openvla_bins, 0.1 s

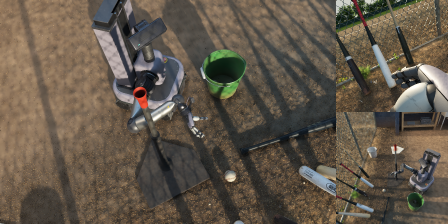R 197 80 1696, 93 32 20, -25 92 -31, 81, tips 12 -11 103, 18 89 104, 3 89 105, -11 90 102. Camera 2029, -10 -45 -89

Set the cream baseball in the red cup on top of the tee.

140 136 140 131 124 131 255 128 128 128 128 128 128 128 128 128 128 128 128
